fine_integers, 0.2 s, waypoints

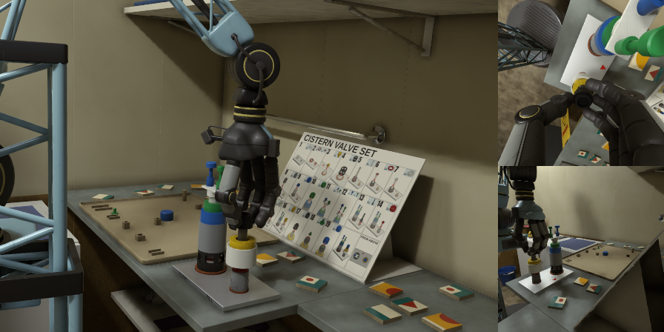R 56 -480 165, 0 1 -100, 52 -85 -1, 31, tips 0 -24 176, 30 16 177, 0 30 178, -30 15 176. Base. Camera -818 -86 447, 89 -41 -19, -40 -91 6
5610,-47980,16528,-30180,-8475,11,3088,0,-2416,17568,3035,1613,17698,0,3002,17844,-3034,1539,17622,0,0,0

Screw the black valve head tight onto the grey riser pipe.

5753,-47988,16521,-31262,-2418,-15,1610,0,-1675,17326,3034,1601,17653,0,2163,17644,-3034,1550,17618,-2,-10,2
